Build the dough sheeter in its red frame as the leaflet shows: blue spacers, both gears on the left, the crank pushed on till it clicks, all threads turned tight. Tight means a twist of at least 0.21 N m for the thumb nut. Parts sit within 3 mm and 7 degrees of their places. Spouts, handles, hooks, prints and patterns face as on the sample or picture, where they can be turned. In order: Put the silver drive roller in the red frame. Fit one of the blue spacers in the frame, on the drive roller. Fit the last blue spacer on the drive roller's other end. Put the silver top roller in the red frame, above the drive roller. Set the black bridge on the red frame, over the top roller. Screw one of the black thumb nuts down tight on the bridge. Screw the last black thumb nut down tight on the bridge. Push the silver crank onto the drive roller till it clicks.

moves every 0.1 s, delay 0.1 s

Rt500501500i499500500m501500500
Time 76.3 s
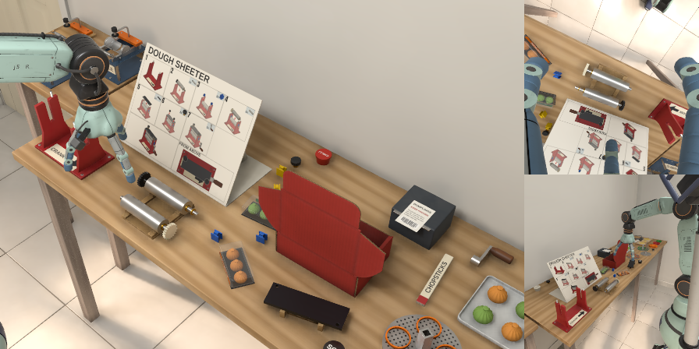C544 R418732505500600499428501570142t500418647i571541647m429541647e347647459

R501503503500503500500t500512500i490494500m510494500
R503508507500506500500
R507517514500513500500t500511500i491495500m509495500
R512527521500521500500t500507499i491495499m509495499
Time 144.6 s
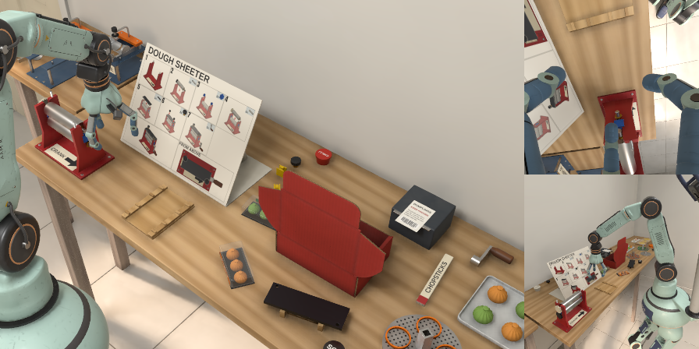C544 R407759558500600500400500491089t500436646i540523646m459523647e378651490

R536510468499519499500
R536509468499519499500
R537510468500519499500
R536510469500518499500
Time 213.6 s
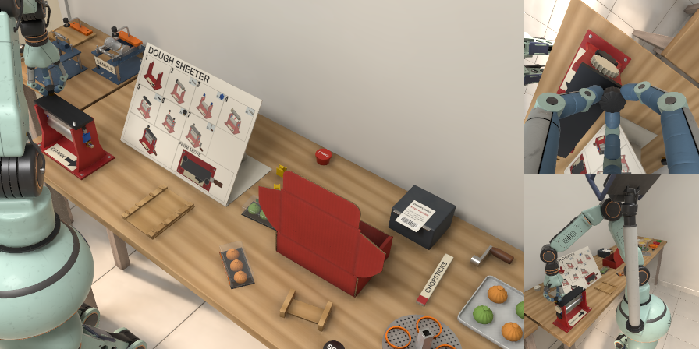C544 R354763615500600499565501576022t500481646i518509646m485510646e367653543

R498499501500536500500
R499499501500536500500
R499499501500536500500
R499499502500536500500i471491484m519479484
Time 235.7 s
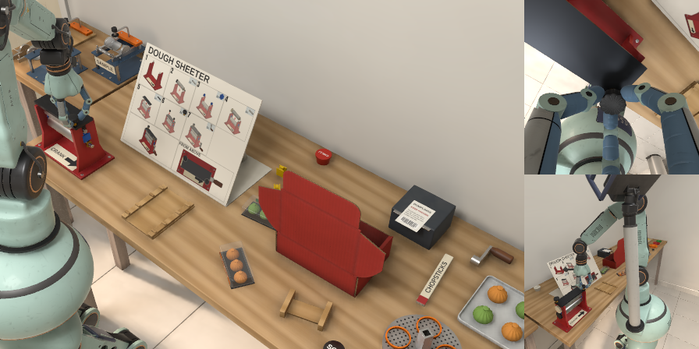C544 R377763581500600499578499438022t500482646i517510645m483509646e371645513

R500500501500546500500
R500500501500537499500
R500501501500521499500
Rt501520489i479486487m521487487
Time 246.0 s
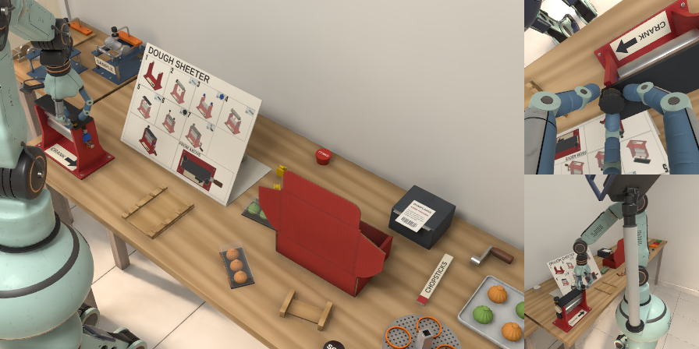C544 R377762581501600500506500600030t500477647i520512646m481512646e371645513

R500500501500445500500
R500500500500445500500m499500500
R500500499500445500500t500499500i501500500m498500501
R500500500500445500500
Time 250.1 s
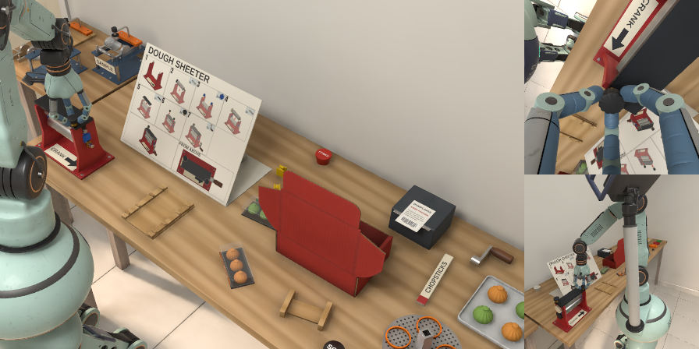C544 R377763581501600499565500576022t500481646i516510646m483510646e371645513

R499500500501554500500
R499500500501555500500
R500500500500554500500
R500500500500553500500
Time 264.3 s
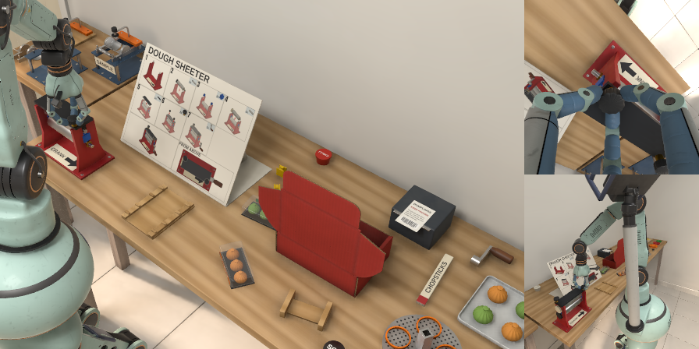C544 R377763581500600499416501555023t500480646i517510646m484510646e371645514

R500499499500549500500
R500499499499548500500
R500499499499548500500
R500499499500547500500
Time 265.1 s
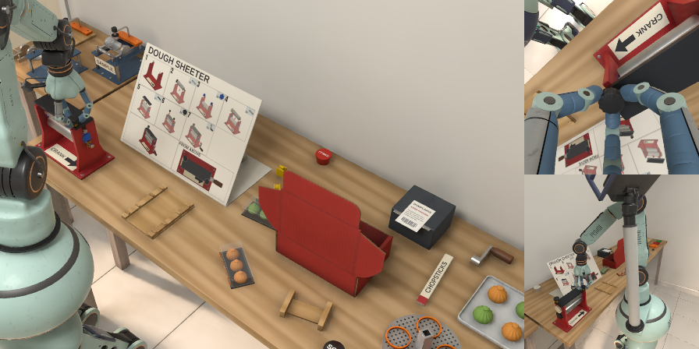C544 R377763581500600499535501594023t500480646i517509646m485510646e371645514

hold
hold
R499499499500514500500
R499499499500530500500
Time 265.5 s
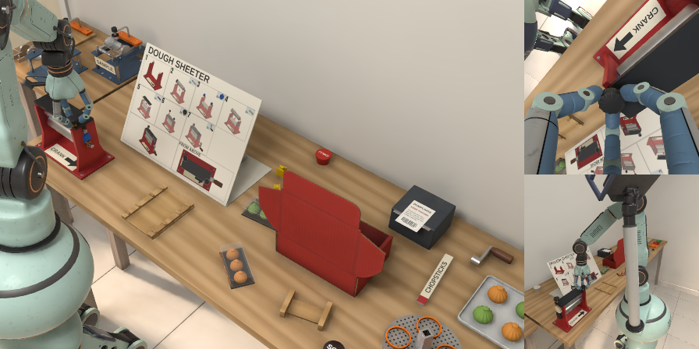C544 R377763581500600499541501591023t500480646i517509646m485510646e371645514

R499499499500536500500i475487484m522482483
R499499499500535500500
R499499500500535500500
R499499500500536500500i473489484m521481484
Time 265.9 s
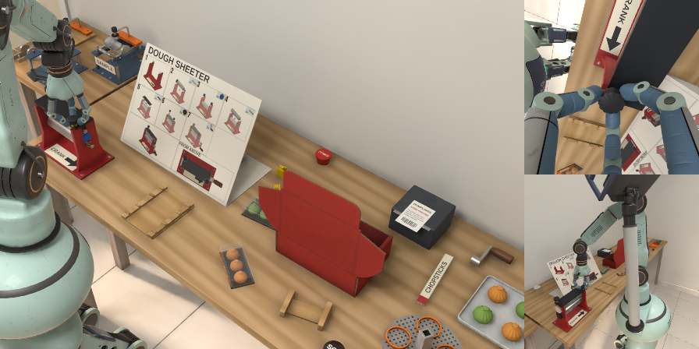C544 R377763581500600500579500562023t500480645i518508646m485511646e371645513

R499499500500536500500
R499499500500536500500
R499499500500536500500i472492484m519479485
R499499501500536500500m517478485
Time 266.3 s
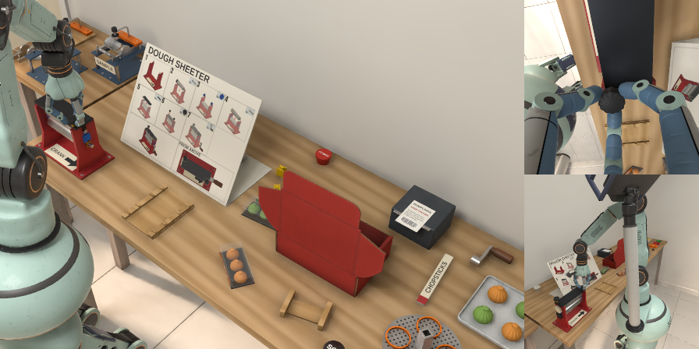C544 R377764580500600500599500513022t500480645i519506646m487512645e371645513

R499499501500532500500i470495484m516476485
R500499501500525500500
R500499501500515500500t501519490i469497484m514474485
Rt501519490i468498483m513473485
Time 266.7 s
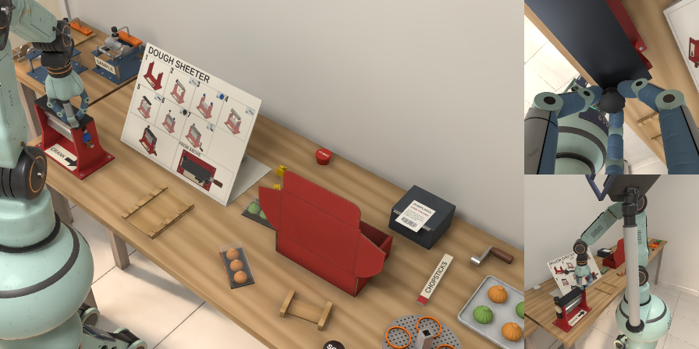C544 R377764580500600500595500468023t500480645i520504645m489513645e371645513

hold
Rt501519491i467499484m513472485
Rt500501498i490501496m503490496
Rt500490499i507504500m494504500
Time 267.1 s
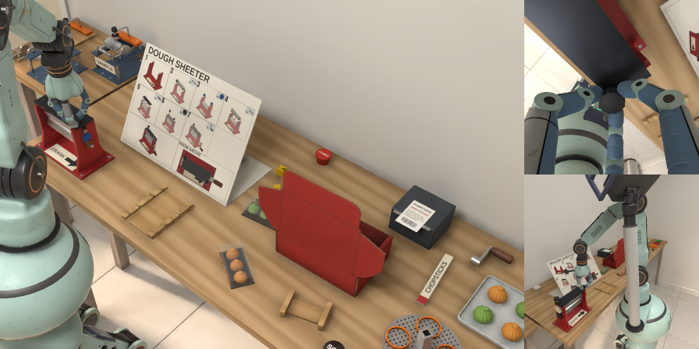C544 R377764580500600500593500464023t500480645i520504645m488513645e371645513

Rt500492498i506503499m494503499
Rt500492498i506503499m494503499
Rt500494500i502501500m497501499
Rt500496502i498502501m499497501
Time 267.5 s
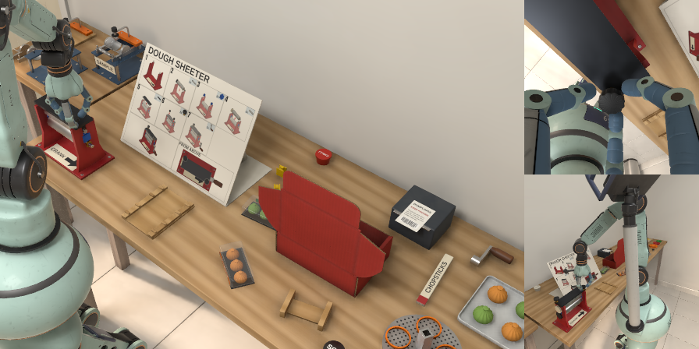C544 R377763581500600500593500463037t500471643i525507644m483517644e371645513

Rt500498503i496503502m500495502
Ri495503502m500495502
hold
hold
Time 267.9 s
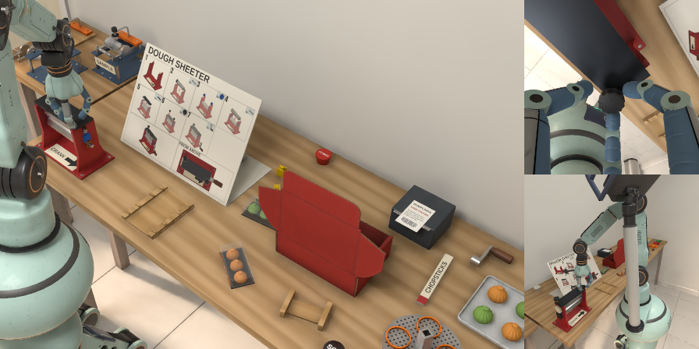C544 R377763580500600500593500463036t500468646i521511646m482512646e371645513

Rm500499500
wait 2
R501494498
R503487498
R506475502
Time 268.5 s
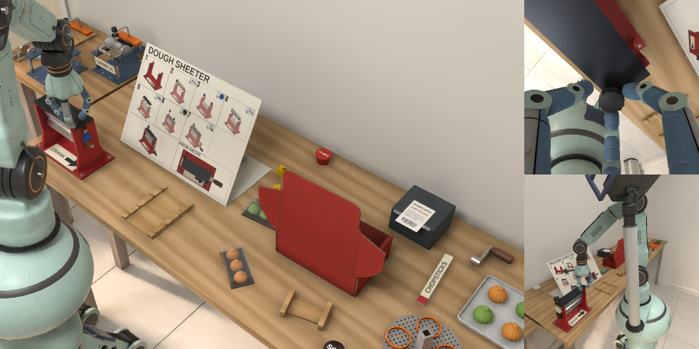C544 R377762580500600499593500463035t500468646i520511647m481511646e371645512

R509466507
R512468512
R513477513
R508488509
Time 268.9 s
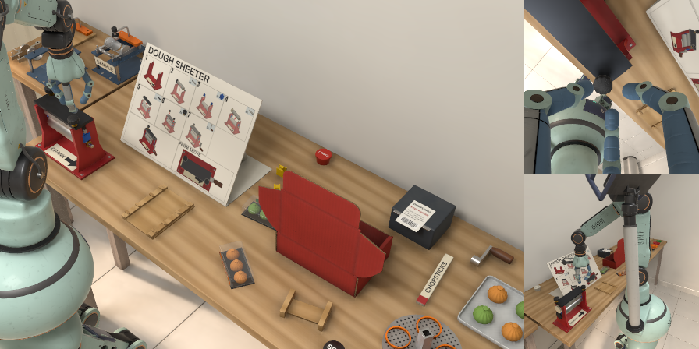C544 R381750583500600500593500463035t500468646i520511647m481511646e370645507

hold
R500500500
hold
hold
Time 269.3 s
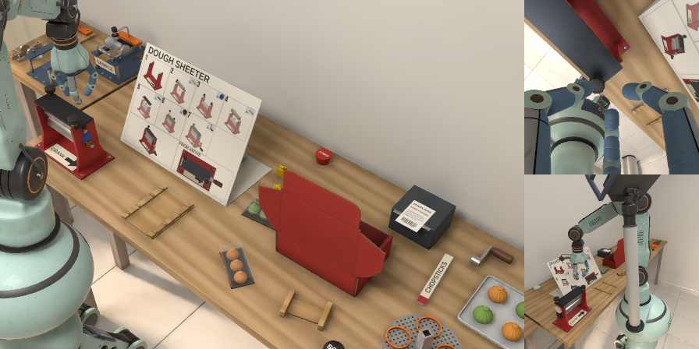C544 R383747585500600500593500463035t500468646i520511647m481511646e370645508

B500499500
B499497500
B499495499
B498493499
B498491499
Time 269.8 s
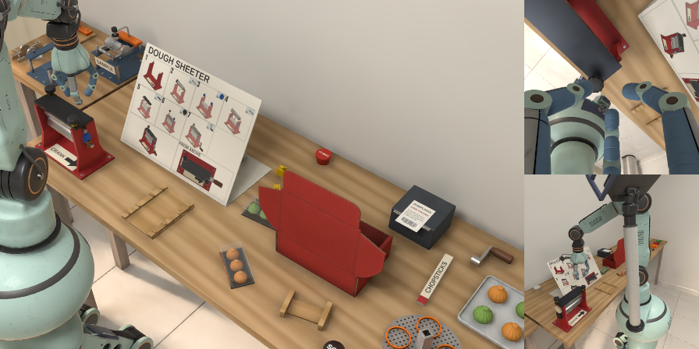C544 R384747584500600499593500463035t500468646i520511647m481511646e371645507

B497489498
B496487498
B496485498
B496483498
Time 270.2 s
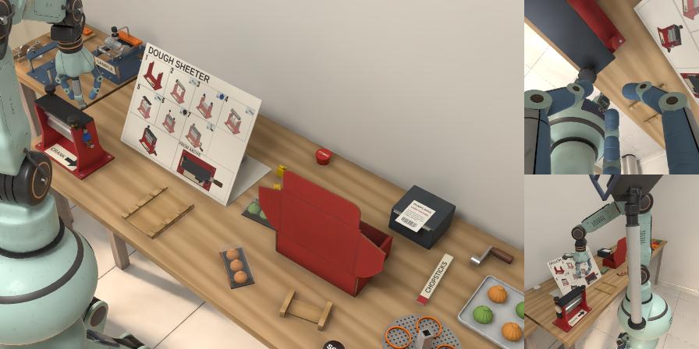C544 R388747581500600499593500463035t500468646i520511647m481511646e374645504

B496482497
B495480497
B494478497
B494476496
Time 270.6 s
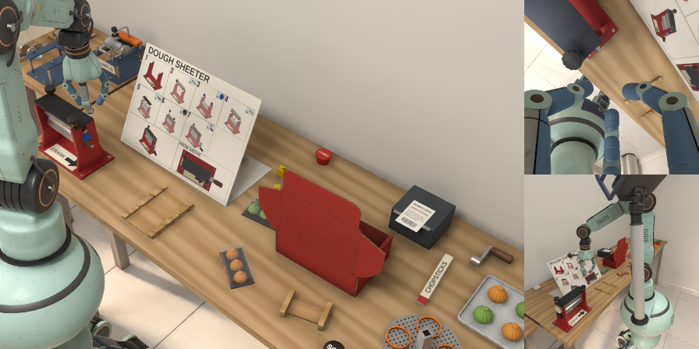C544 R394747574500600499592500462035t500468646i520511647m481511646e380645498

B493475496
B493474496
B493472496
B492470496
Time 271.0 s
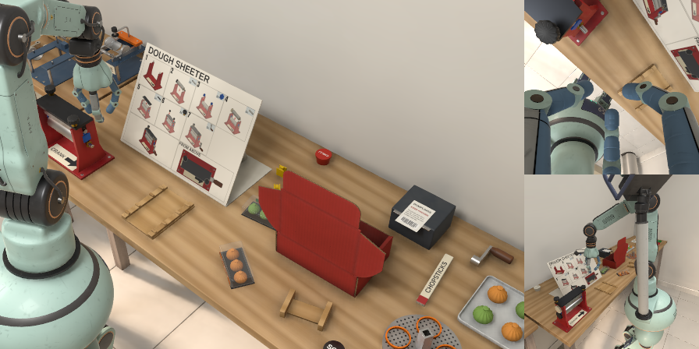C544 R402747565500600500592500461035t500468646i520511647m481511646e387645489

B492469496
B492468495
B491467495
B491466495
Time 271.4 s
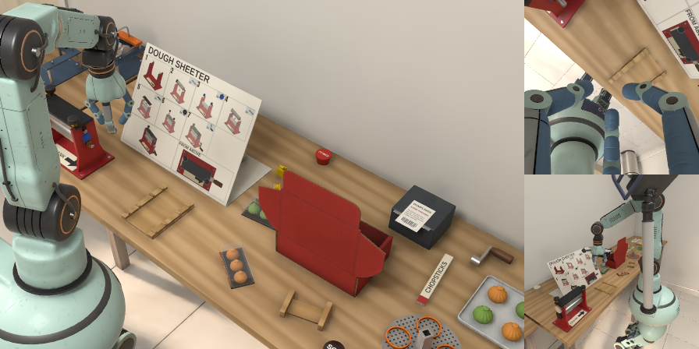C544 R412747554500600500591500460035t500468646i520511647m481511646e396645478

B491465495
B491464494
B490463494
B490462494
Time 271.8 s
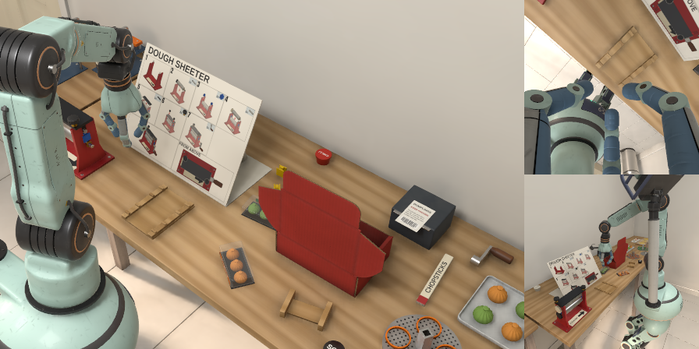C544 R423747542500600499591500458035t500468646i520511647m481511646e406645466

B490461495
B490460494
B489460494
B489460494
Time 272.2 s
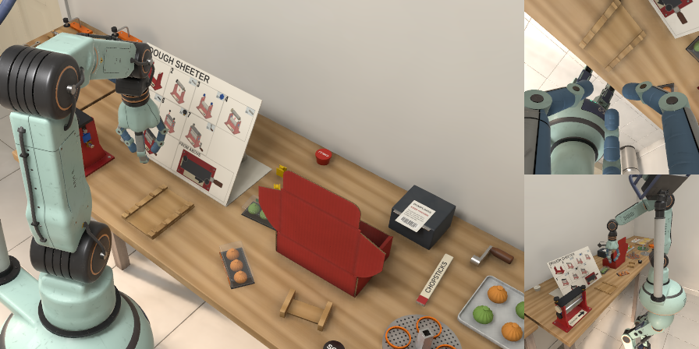C544 R435747527500600499590500456035t500468646i520511647m481511646e417645452

B489460494
B490460494
B490460494
B489459494
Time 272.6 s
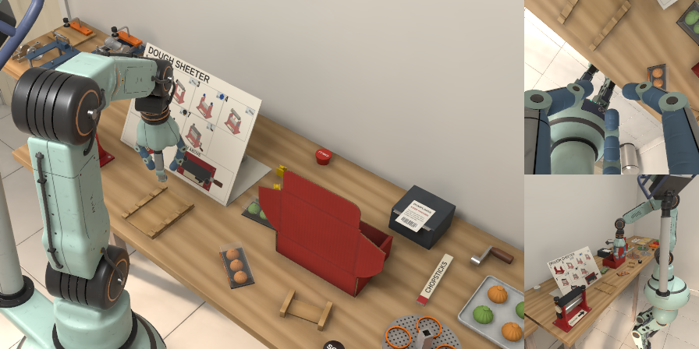C544 R447747512500600500589500455035t500468646i520511647m481511646e427645437

B489460494
B490460494
B490460494
B490461494
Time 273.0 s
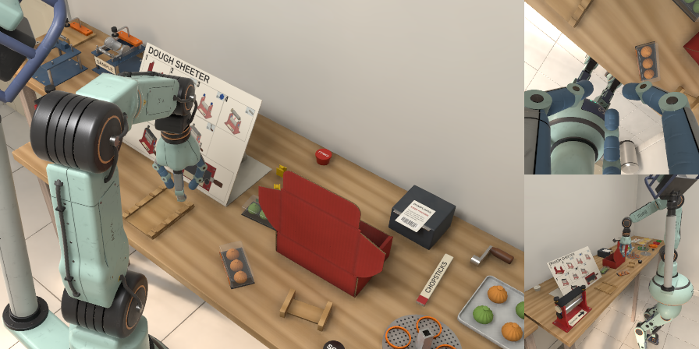C544 R459747497500600500588500453035t500468646i520511647m481511646e438645422

B490462495
B490462495
B490463495
B490464494
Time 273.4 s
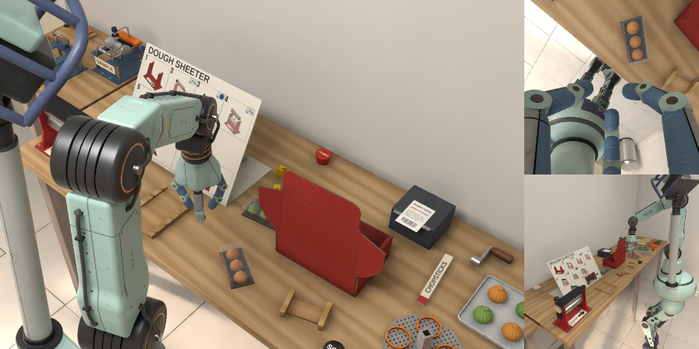C544 R471747482500600500588500452035t500468646i520511647m481511646e448645408

B491464494
B491465495
B492467496
B492469495
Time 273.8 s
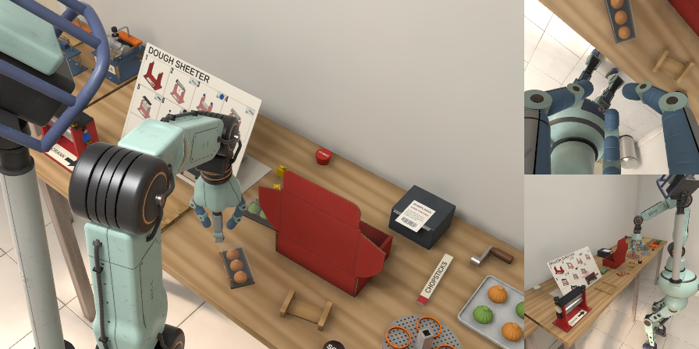C544 R481747468500600500587500450035t500468646i520511647m481511646e457645394

B492470495
B492471496
B493472496
B493473496
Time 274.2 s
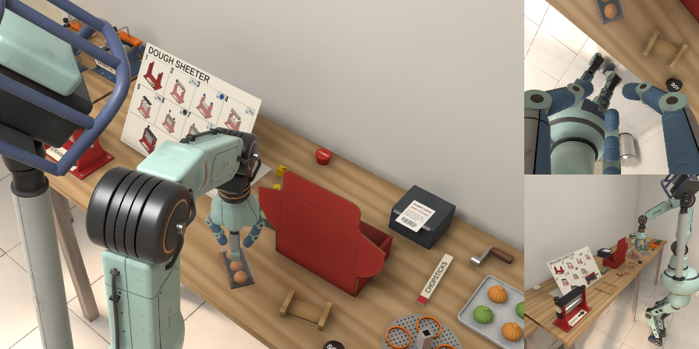C544 R489747456500600500586500449035t500468646i520511647m481511646e464645382

B493475496
B494476497
B495479497
B495481497
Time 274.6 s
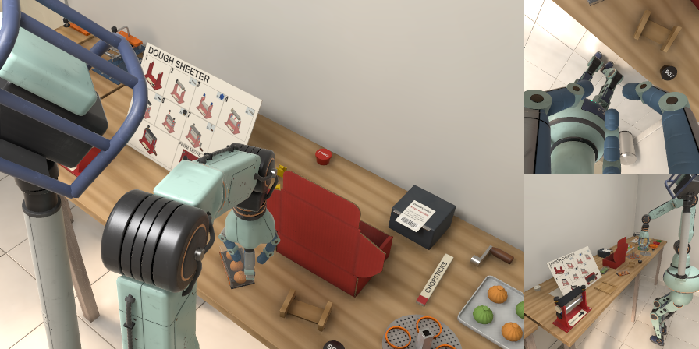C544 R496747446500600500585500448035t500468646i520511647m481511646e471645372

B495482497
B496484498
B496486498
B497487498
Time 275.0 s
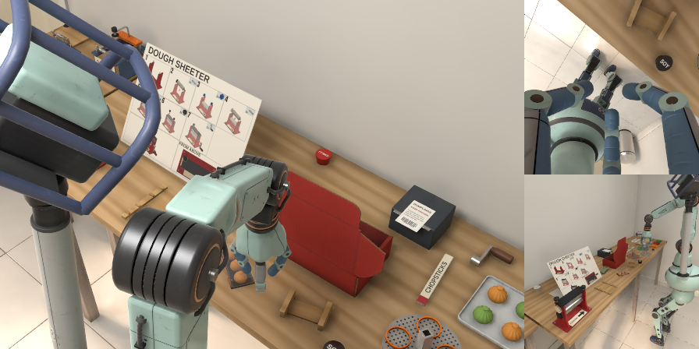C544 R501747439500600500585500447035t500468646i520511647m481511646e475645365

B497489498
B498491499
B498494499
B499496499
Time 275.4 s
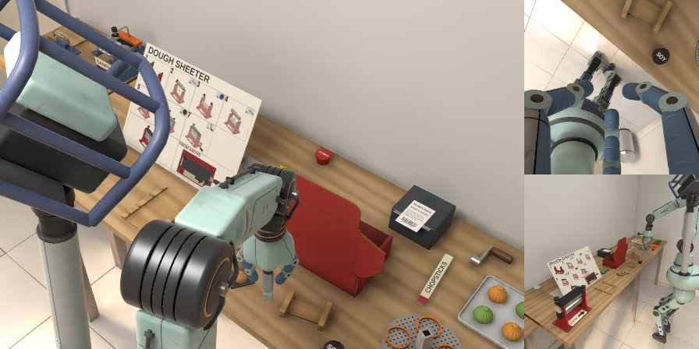C544 R504747434500600500585500447035t500468646i520511647m481511646e478645361

hold
B500499501
B501497502
B503493504
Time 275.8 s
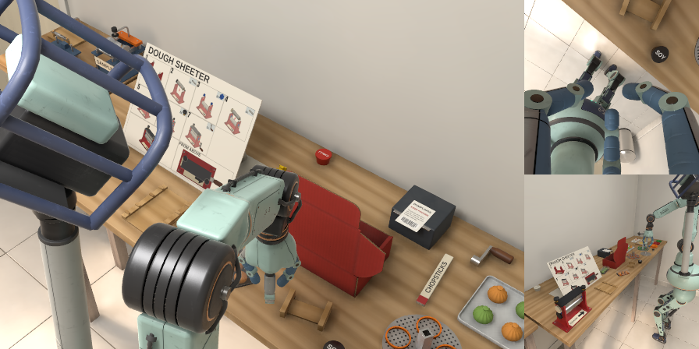C544 R505747433500600499585500447035t500468646i520511647m481511646e478645360

B505488506
B507484508
B508481509
B509478511
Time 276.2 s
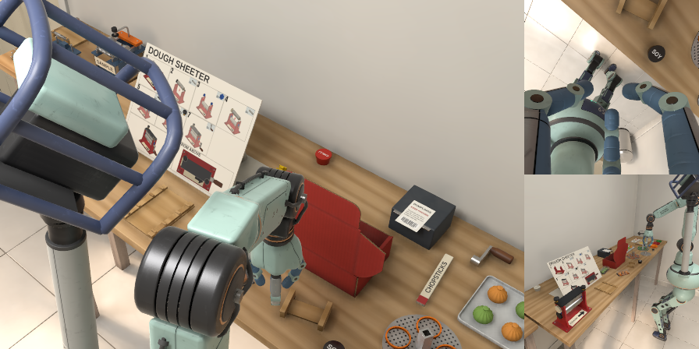C544 R508747432500600499586500448035t500468646i520511647m481511646e483645358

B511475513
B512472515
B513469516
B514467517
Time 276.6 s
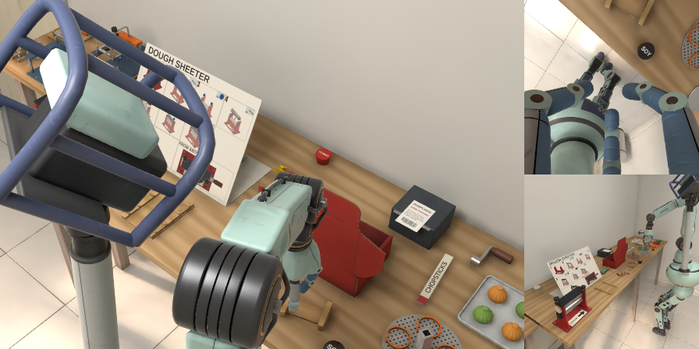C544 R516747429500600499588500452035t500468646i520511647m481511646e494645354

B515466518
B516464519
B516463519
B517463520
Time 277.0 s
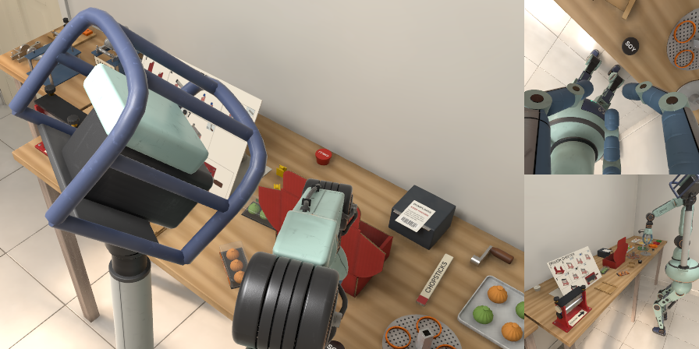C544 R528747425500600499590500456035t500468646i520511647m481511646e510645350

B517463520
B516463520
B516463519
B515464518
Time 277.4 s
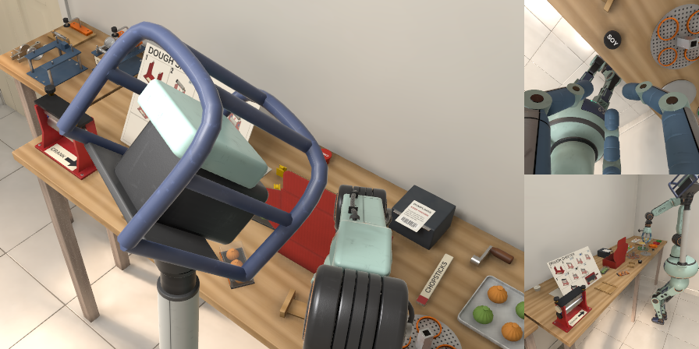C544 R541747422500600499593500462035t500468646i520511647m481511646e527645345

B515465518
B515467518
B514469517
B512472515
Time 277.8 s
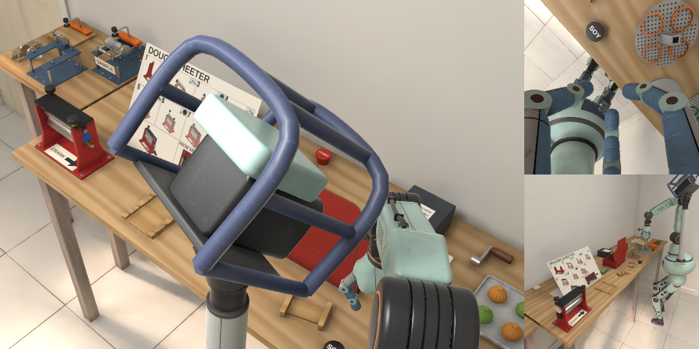C544 R553747420500600500594500467035t500468646i520511647m481511646e544645342

B511475513
B509479511
B508481510
B506485508
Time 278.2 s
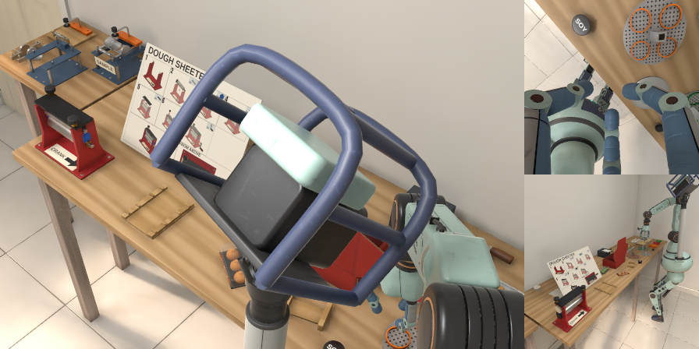C544 R562747418500600500596500471035t500468646i520511647m481511646e556645341

B504489506
B503493503
hold
hold
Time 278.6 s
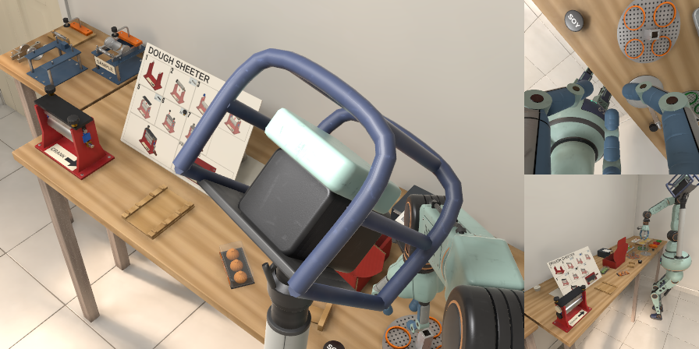C544 R566747418500600500596500473035t500468646i520511647m481511646e561645340

hold
hold
hold
R504502503500495500500
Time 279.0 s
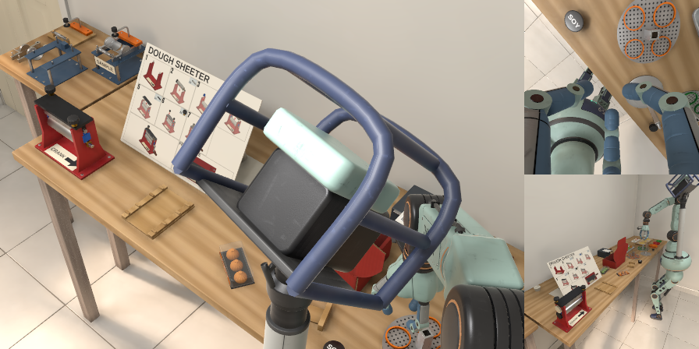C544 R566747418500600500596500473035t500468646i520511647m481511646e561645340

R508504507500488500500
R514508514501479499500
R519510519502472498500
R522512522501466498500
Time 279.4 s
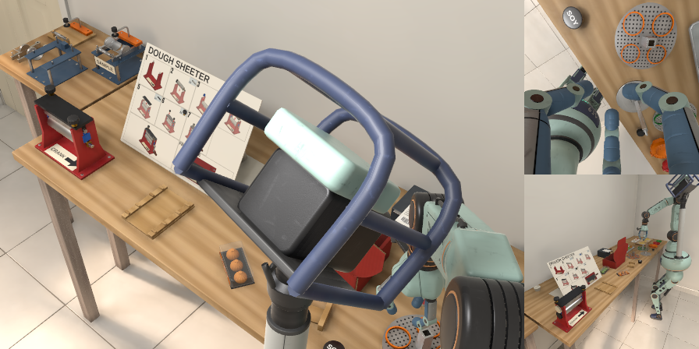C544 R570749421501600500600499490035t500468646i520511647m481511646e562645344

R524513523501464498500
R524513523501464498500
R524513523501463497500
R524513523501463497500
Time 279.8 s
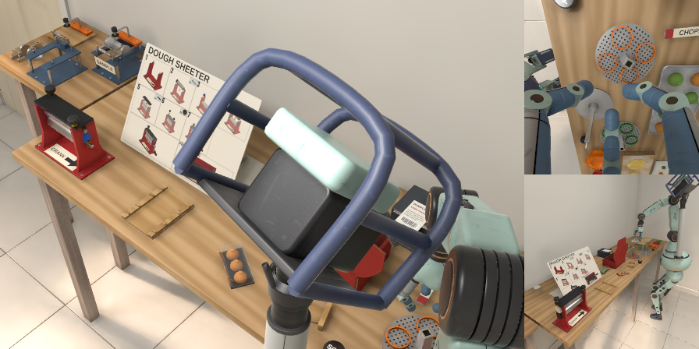C544 R580754431502600502591497541035t500468646i520511647m481511646e564647356

R524513523501463497500
R524513522501464497500
R524513522500464497500
R523513522500464496500
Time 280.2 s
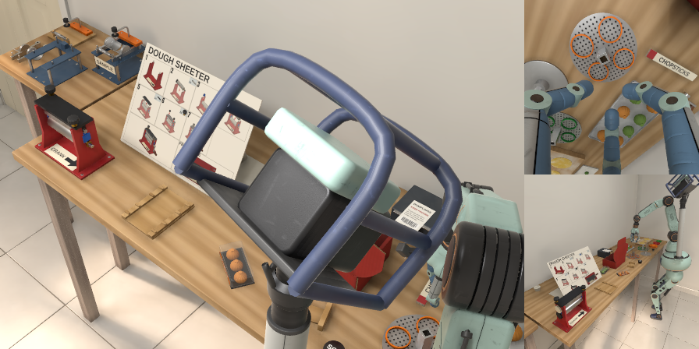C544 R591760441504600504555494583035t500468646i520511647m481511646e568651367

R523513523500464496500
R524513523500463496500
R524513523500464496500
R524513523500464496500
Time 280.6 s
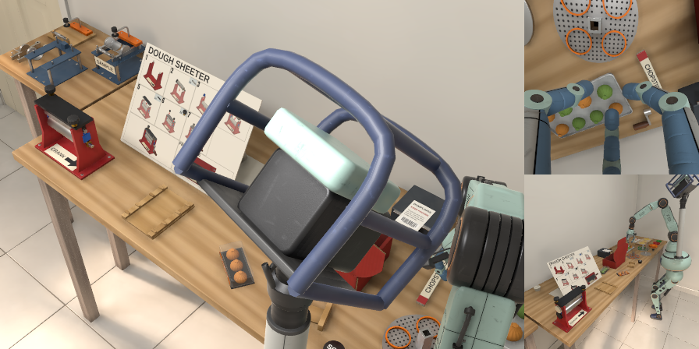C544 R601766451506600506504494600035t500468646i520511647m481511646e573656378

R524512522500464495500
R524512522499464495500
R523513523499464495500
R524513523499464495500
